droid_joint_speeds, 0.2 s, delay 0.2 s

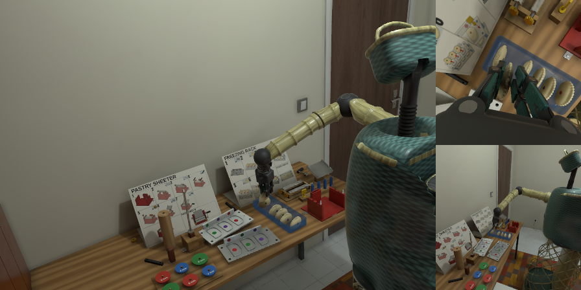R joints 97 19 67 100 79 77 159, 737 31 136, 21 -19 -96, -95 -27 -15, 22. Torso joints 741. Base. Camera -507 886 1046, 83 -40 -39, -48 -87 -11

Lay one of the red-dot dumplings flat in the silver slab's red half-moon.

[0.06, -0.05, -0.01, 0.25, -0.43, -0.25, -0.10, 0.81, 0.000, 0.000, 0.000, 0.00]
